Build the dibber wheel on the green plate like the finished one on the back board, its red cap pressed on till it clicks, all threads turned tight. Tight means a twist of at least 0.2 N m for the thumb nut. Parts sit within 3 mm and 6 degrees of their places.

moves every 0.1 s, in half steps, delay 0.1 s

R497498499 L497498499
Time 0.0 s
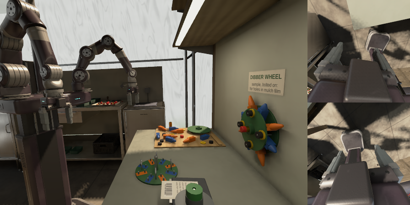C508 R393546412499600500459500409094e367425420 L458544547500600500459500409094e420430533

R494494490 L493496494500496500500
R491486476 L486494486500490500500
R483474455 L474484476500482500500
R473462435 L462470463500474500500
R464454424 L454454458500470500500
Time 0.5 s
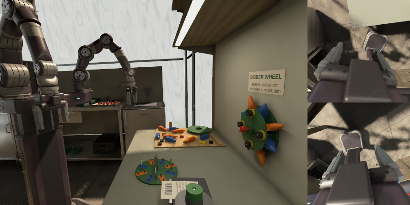C508 R390542405499600501459500409094e364423418 L454542543500600500469500405094e418428531

R457452420 L449440457500468500500
R451452422 L450428459500466500500
R446452426 L452418463498466501500
R441452430496500501500 L455414466499470503500
R435452437 L456414470499472503500
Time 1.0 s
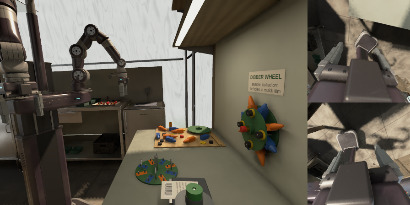C508 R378529384500600501459501409094e350417415 L441523532501600501500501400094e398415522

R430452441e479494506 L464426478499478503500e427470483
R425452445 L475444486499484503500
R426452451498500501500 L486468492498490501500
R426454458
R435462469
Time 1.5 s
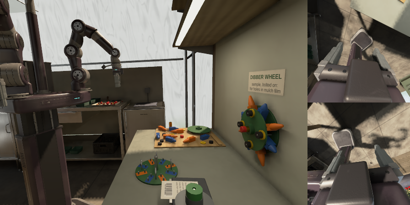C508 R361518371501600501459501409094e340413417 L434509527501600500516500401094e381409518

R452474480
R472484487
R487492494 L500498500
hold
hold
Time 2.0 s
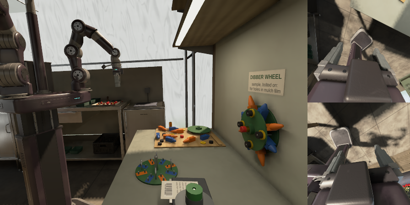C508 R350512366501600500459501409094e337412419 L434509527500600500516500401094e381409518

hold
B503501500
B511502500
B521503500
L510502498501500502500 B532505500
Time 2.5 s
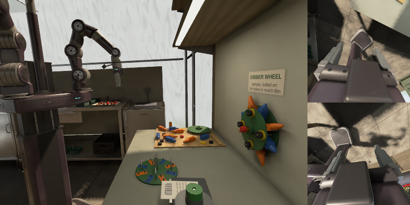C508 R352511365501600500459500409094e339412419 L436508526501600500516500401094e382409518

R512502498 B542507499
L510502498 B549509499
B555510499
B560511499
B563511499
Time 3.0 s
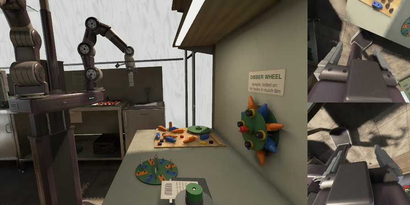C508 R378512358500600500458500409094e362412412 L463509519500600500516500401094e406409512

B564511499
B563511499
B562510500
B557509500
B550509499
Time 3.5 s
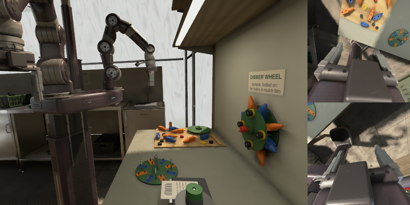C508 R413512349500600500458500409094e396412403 L498509510500600500515500401094e441409502

B542508499
B534506500
B525504500
B514502500
hold
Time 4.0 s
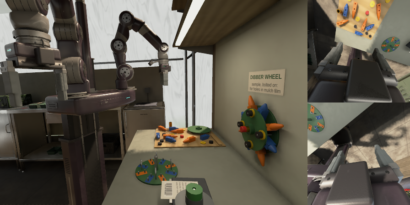C508 R431512344500600500458500409094e417412398 L517509504500600500515500401094e462409496

hold
hold
hold
hold
hold
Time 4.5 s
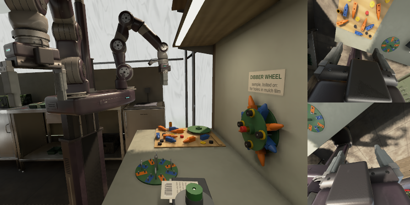C508 R431512344500600500458500409094e418412397 L516508505500600500515500401094e463409496

hold
hold
hold
R498500501 L498500501
R500506500e500508500 L500508500e500508500
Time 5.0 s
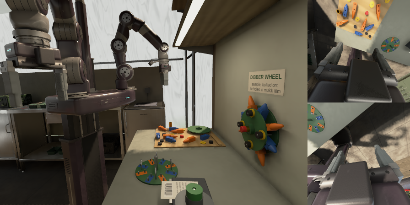C508 R431512344500600500458500409094e418412397 L516509504500600500515500401094e463409496

R500516500e500518500 L500518500e500518500
R500526500e500528500 L500526500e500528500
R501536502e500536500 L501534502e500536500
R501544502e501542497 L500542500e503542501
R500550500e502544495 L500550500e507542502
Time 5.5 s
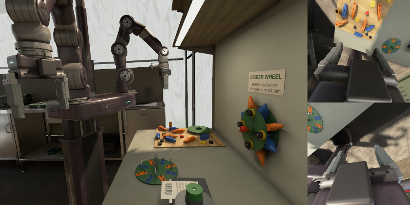C508 R431518344500600500458500409094e418417397 L517515504500600500515500401094e463415496

R500546500e500542496 L498546501e504542500
R500538500e500540500 L498540501e498540501
R498536501e499540503 L500538500e498540501
R498540501e500540500 L500540500e500542500
R500542500e500542500 L501540502e500542500
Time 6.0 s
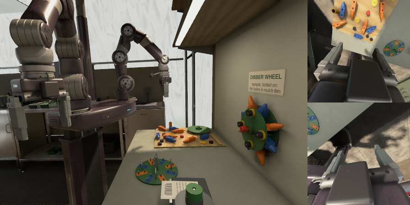C508 R431531344500600500458500409094e419429396 L517528504500600500515500401094e464426496

R500542500e500542500 L501540502e500542500
R501540502e500540500 L498542501e500542500
R501538502e501540502 L498540501e498540501
R498538501e500540500 L500538500e500540500
R498536501e500540500 L500536500e500540500
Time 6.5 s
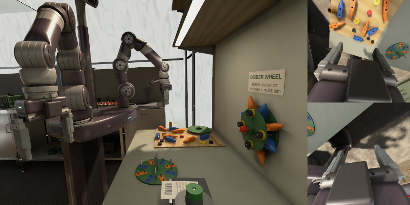C508 R431543344500600500458500409094e419441396 L517540504500600500515500401094e464438496

R500538500e500540500 L500538500e500540500
R500540500e500540500 L500540500e500540500
R500538500e500540500 L500538500e500540500
R500540500e500540500 L498540501e500540500
R500540500e500540500 L498540501e500540500
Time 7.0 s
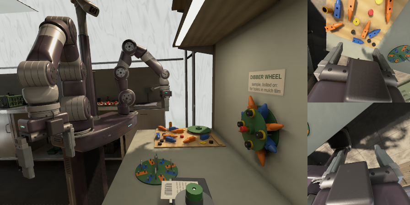C508 R431554344500600500458500409094e419452396 L517551504500600500515500401094e464449496

R498536501e499540503 L500538500e500540500
R499536503e499540503 L500538500e500540500
R501538502e500540500 L501536502e498540501
R500532500e499538503 L501532502e496540500
R500522500e498534507 L500524500e491534499
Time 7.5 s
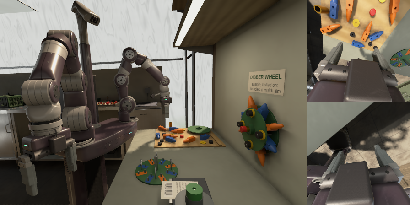C508 R431564344500600500458500409094e419463396 L517561504500600500515500401094e464460496

R500512500e500520504 L498512501e496520500
hold
hold
L500502500
hold
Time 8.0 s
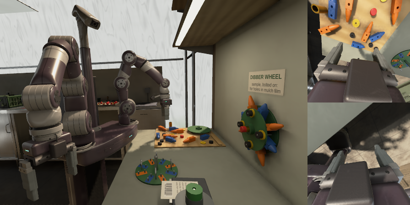C508 R431567344500600500458500409094e418467397 L517564504500600500515500401094e463465496

hold
E505505
E524526
E550554
E570575
E571576
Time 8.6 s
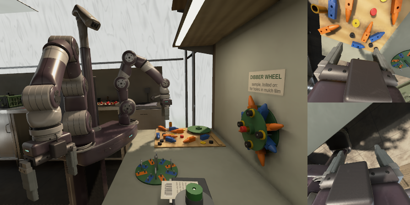C508 R431567344500600500458500409094e418467397 L517564504500600500515500401094e463465496

E551555
hold
hold
hold
hold
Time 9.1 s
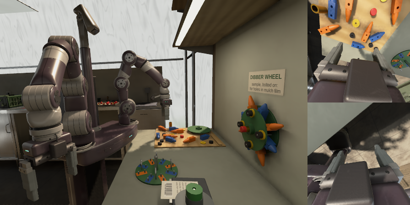C508 R431567344500600500458500409094e418467397 L517564504500600500515500401094e463465496

hold
hold
L496492498500510500500
L490486496500522500460
Re500502500 L484492494500544500460e486490498
L480502495500566500460e490490498
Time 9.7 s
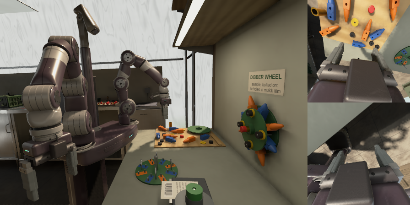C508 R431567344500600500458500409094e418467397 L515563504500600500502500400071e461464496

L480512495498580500478
L480520495498586500500
L480526495500588500500
L480532493500590500500
L480540493500588500500
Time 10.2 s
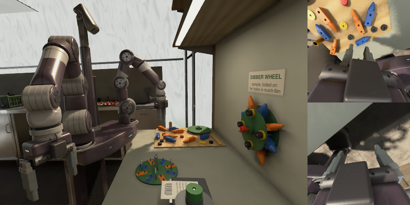C508 R431567344500600500458500409094e418467397 L510567502500600500437500422034e460463496

L478552495500588500500
L478564495500582500500
L478574493500570500500
L484562494500544500500
L490542498500520498500
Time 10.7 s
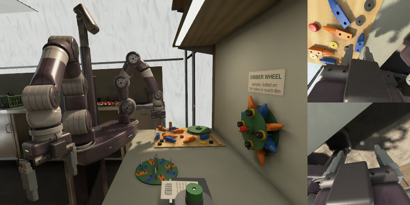C508 R431567344500600500458500409094e418467397 L504585500499600500400499494034e469467496

L496520500
hold
hold
hold
hold
L500510498
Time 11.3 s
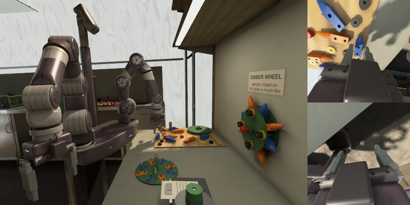C508 R431567344500600500458500409094e418467397 L503589500500600500400500499034e474469497

L498522498500500502500
L500526500
L500526500
L498520500
L500510500
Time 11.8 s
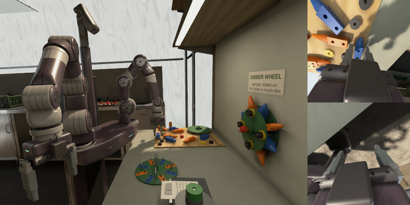C508 R431567344500600500458500409094e418467397 L503594499499600500400499498034e481472497

L500504500
hold
hold
L500498500500500500466
hold
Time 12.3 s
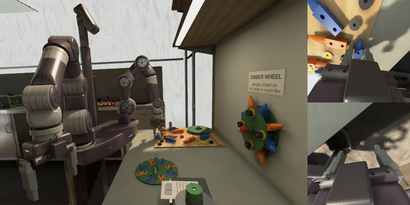C508 R431567344500600500458500409094e418467397 L503596499499600500400499498034e482473497

hold
hold
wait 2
L498484500
L500468496
L499456472498502500500
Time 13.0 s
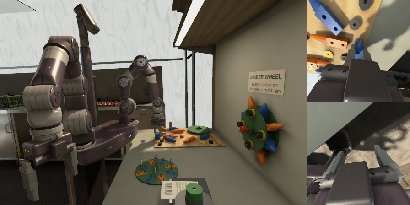C508 R431567344500600500458500409094e418467397 L503594499500600500400500498023e481472497

L497448444498504500500
L498450416500506500500e439486476
L495458396498510502500e457494477
L495466386496512502500e479496479
L495474382496514502500e499498472
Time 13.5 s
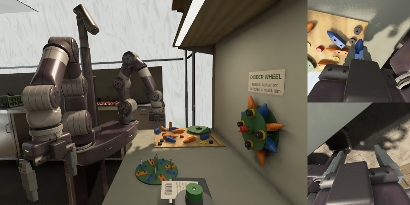C508 R431567344500600500458500409094e418468398 L502581479500600501400500505023e466467492

R500500502 L493480380496516502500e509502466
L491484380496518502500e515504458
L489486380498518500500e517508450
L487490378498518500500e519512446
L485494380496518502500e516516440
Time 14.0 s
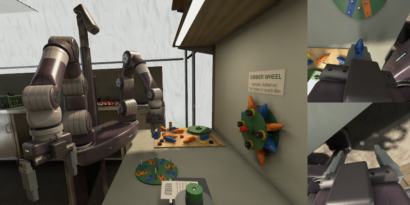C508 R431567344500600500458500409094e418468398 L501577450500600501402500519023e468467481

L483494380496518502500e514520436
L483498380496516500500e512524432
L481500380498516500500e510528428
L479502382498514502500e506534426
L477506385496512502500e504538426
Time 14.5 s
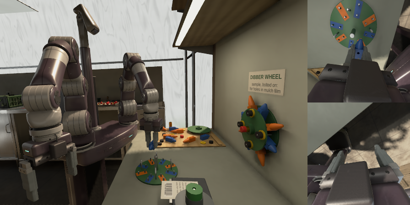C508 R431568344500600500458500409094e418468398 L496575414500600501407499535023e472473463

L479512394496510500500e502540432
L482516412498506500500e500540440
L489520444498504500500e501532458
L495520472e501520478
L498512490e502510490
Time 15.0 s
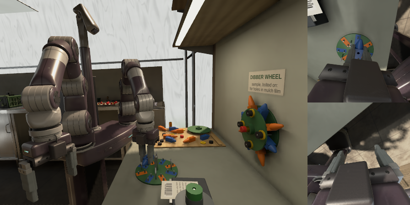C508 R431568344500600500458500409094e418468398 L491579391500600501409499542023e472484445

Le500504498
L498500502
hold
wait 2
L500498504
hold
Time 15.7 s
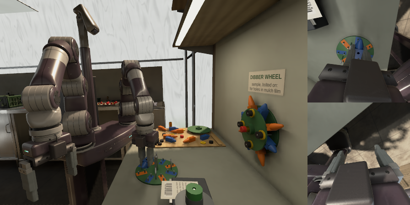C508 R431568344500600500458500409094e418468398 L491581390500600500409500542023e472485444

L500498504
hold
hold
L500504496500498500500
L502512492
L502526496
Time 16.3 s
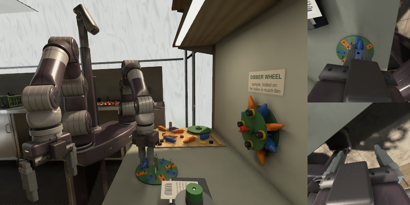C508 R431568344500600500458500409094e418468398 L491581390500600500409500541023e472486444

L500536500498498500500
L500536502
L500530502
L500516502
L500504502
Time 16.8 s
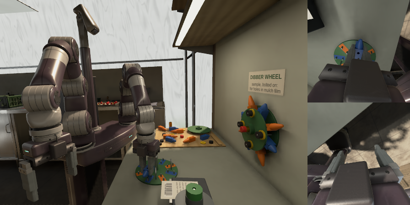C508 R431568344500600500458500409094e418468398 L492590389499600500408499540023e474490440

hold
hold
L498502502500502500500
L498506502
L498508502500502500500
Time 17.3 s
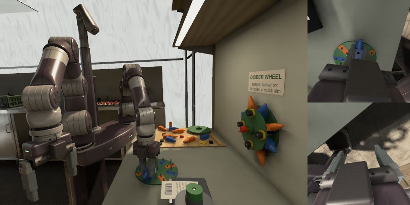C508 R431568344500600500458500409094e418468398 L491591389499600500409500541023e474490440

L500510502
L500514502
L500516502
L500514502
L498508502
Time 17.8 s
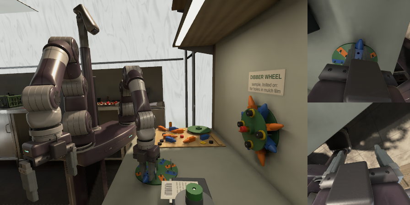C508 R431568344500600500458500409094e418468398 L491595389499600500409499542023e474492438

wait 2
L500498502
hold
L500498502500500500510
L500498502500500500508
hold
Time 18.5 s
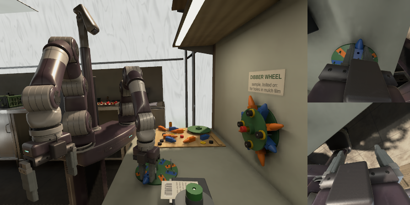C508 R431568344500600500458500409094e418468398 L491596389499600500409499542033e474493438

hold
L500496502
L500480502500500498500
L500460502
L498442504
L500434510
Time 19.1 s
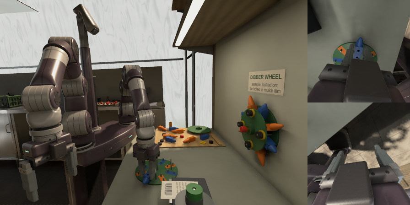C508 R431568344500600500458500409094e418468398 L491592389500600500409500542031e473491439

L507446534
L516464562500500500503
L522474591
L527478613500498500500
L527482621
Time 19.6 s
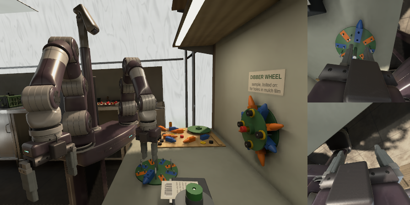C508 R431568344500600500458500409094e418468398 L494579401500600499409501542034e473480452

L527484623
L529488625
L529492625
L529494625504498500500
Re500502500 L529494623e491478556
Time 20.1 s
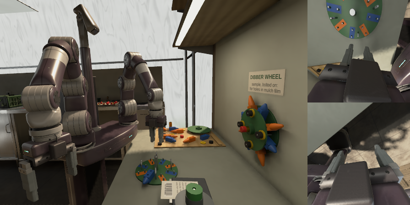C508 R431568344500600500458501409094e418468398 L502576435500600498409501541034e471470474

L529496623
L529498625502498500500
L529500625
L529500625
L529500625504498498500
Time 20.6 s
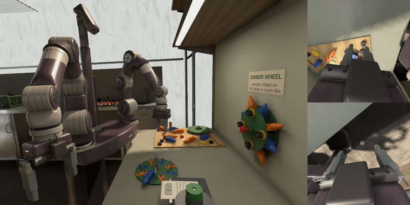C508 R431568344500600500458500409094e418468398 L510575468500600498408500539034e469466489

L529502625
L529504623
L531504623504498500500
L531506625
L529508625
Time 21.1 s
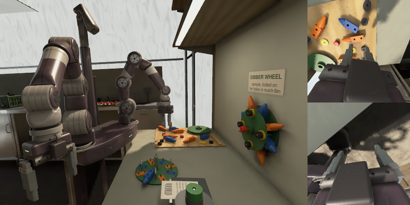C508 R431568344500600500458500409094e418468398 L518576502500600499407501538034e473467497

L529508625
L529510623
L527514617
L523518603
L516520574
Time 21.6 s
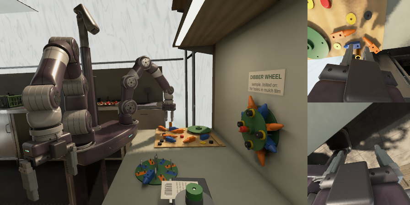C508 R431567344500600500458500409094e418468398 L526578535500600499407500537034e484472511

L509518544
L505510522
L502502506502498500500
L500498500
hold
